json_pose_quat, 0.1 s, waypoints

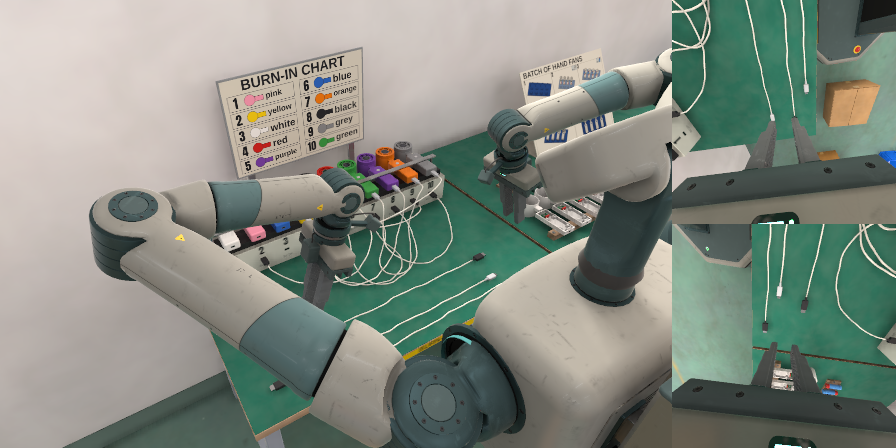R 449 -347 962, 0 -29 -96, 100 0 0, 25. L 450 209 961, 0 30 -96, -100 0 0, 29. Base. Camera -128 438 1657, 70 -36 -62, -49 -87 -5
{"right": {"position": [0.449, -0.347, 0.962], "rotation": [0.105, 0.698, 0.701, -0.105], "gripper": 0.025}, "left": {"position": [0.450, 0.209, 0.961], "rotation": [0.107, -0.698, 0.700, 0.105], "gripper": 0.029}, "base": [0.000, 0.000, 0.000]}

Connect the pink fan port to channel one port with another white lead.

{"right": {"position": [0.449, -0.349, 0.961], "rotation": [0.103, 0.698, 0.701, -0.105]}, "left": {"position": [0.450, 0.208, 0.961], "rotation": [0.107, -0.697, 0.701, 0.105]}, "base": [-0.008, 0.025, 0.000]}
